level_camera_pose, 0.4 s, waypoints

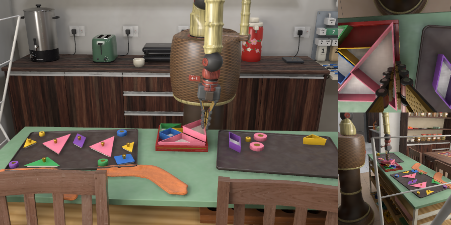R 154 597 1406, -7 100 0, 100 7 -4, 2. Base. Camera 675, 0 36 93, 100 0 0
R538649601493600500600507496002 B500500500

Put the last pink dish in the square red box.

R538655601492600500600508496000
